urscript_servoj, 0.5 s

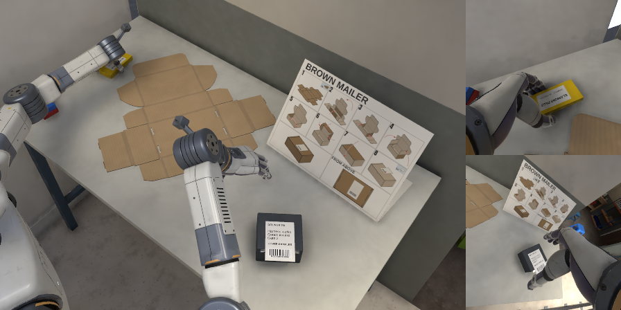R joints 103 31 -71 97 -110 98 -119, 579 -102 293, 0 0 -100, 100 0 0, 96, tips 15 -12 123, 21 106 124, 4 106 125, -13 107 122, -28 104 102. L joints 65 57 -55 47 30 -82 112, 590 723 20, 31 15 -94, 43 -90 0, 64, tips 15 -7 125, 21 -87 126, 4 -86 125, -12 -88 121, -28 -89 109. Torso joints 578. Base. Camera 206 -643 1219, 34 51 -79, 83 -55 0
servoj([1.7995, 0.5423, -1.2329, 1.6868, -1.9130, 1.7166, -2.0830]) # right
rq_move(0) # right
set_thumb([0.015, -0.012, 0.123]) # right
set_index([0.021, 0.106, 0.124]) # right
set_middle([0.004, 0.106, 0.125]) # right
set_ring([-0.013, 0.107, 0.122]) # right
set_little([-0.028, 0.104, 0.102]) # right
servoj([1.1329, 0.9874, -0.9659, 0.8197, 0.5322, -1.4311, 1.9481]) # left
rq_move(84) # left
set_thumb([0.015, -0.007, 0.125]) # left
set_index([0.021, -0.087, 0.126]) # left
set_middle([0.004, -0.086, 0.125]) # left
set_ring([-0.012, -0.088, 0.121]) # left
set_little([-0.028, -0.089, 0.109]) # left
set_torso([0.578])
set_base([0.000, 0.000, 0.0000])

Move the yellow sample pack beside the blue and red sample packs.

servoj([1.7996, 0.5412, -1.2332, 1.6855, -1.9131, 1.7167, -2.0833]) # right
servoj([1.1325, 0.9866, -0.9651, 0.8171, 0.5340, -1.4287, 1.9484]) # left
rq_move(128) # left
set_thumb([0.015, -0.015, 0.125]) # left
set_index([0.021, -0.078, 0.126]) # left
set_middle([0.004, -0.077, 0.125]) # left
set_ring([-0.012, -0.079, 0.121]) # left
set_little([-0.027, -0.078, 0.109]) # left
set_base([0.000, 0.000, 0.0002])
